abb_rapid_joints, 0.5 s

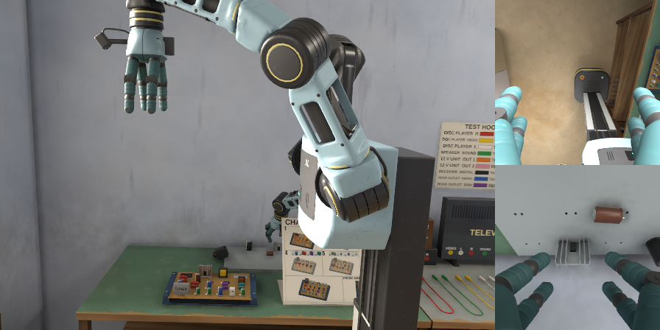R joints -51 38 49 74 37 -48 -36, 76 -774 88, -2 -51 -86, 100 -3 0, 56, tips 19 -36 131, 19 36 131, -19 36 131, -19 -36 131. L joints 155 14 -140 57 -28 110 -65, 460 181 680, 0 0 -100, 0 -100 0, 112, tips 19 66 131, 19 -66 131, -19 -66 131, -19 66 131. Torso joints 808. Base. Camera 308 956 702, -5 -98 -17, -100 4 3
T_ROB_R: MoveAbsJ [-50.7,38.3,48.9,73.9,37.3,-48.3,-36.2], vmax, fine, tool0;
T_ROB_R: g_MoveTo 55.8;
T_ROB_R: Set_thumb [18.6,-35.7,131.0];
T_ROB_R: Set_index [18.6,36.3,131.3];
T_ROB_R: Set_middle [-18.6,35.9,131.1];
T_ROB_R: Set_ring [-18.6,-35.7,131.2];
T_ROB_L: MoveAbsJ [155.4,14.2,-139.5,56.5,-27.9,110.1,-65.4], vmax, fine, tool0;
T_ROB_L: g_MoveTo 111.7;
T_ROB_L: Set_thumb [18.6,66.1,131.0];
T_ROB_L: Set_index [18.6,-66.1,131.0];
T_ROB_L: Set_middle [-18.6,-66.1,131.0];
T_ROB_L: Set_ring [-18.6,66.1,131.0];
Set_torso [807.7];
Set_base [0.0,0.0,0.0];

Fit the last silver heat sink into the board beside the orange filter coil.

T_ROB_R: MoveAbsJ [-50.4,37.6,50.1,72.7,38.0,-47.5,-39.2], vmax, fine, tool0;
T_ROB_R: g_MoveTo 56.1;
T_ROB_R: Set_index [18.6,36.6,130.8];
T_ROB_R: Set_middle [-18.6,35.8,130.7];
T_ROB_R: Set_ring [-18.6,-35.6,130.9];
T_ROB_L: MoveAbsJ [155.4,14.1,-139.5,56.4,-27.8,110.2,-65.4], vmax, fine, tool0;
Set_base [-0.1,0.0,0.0];
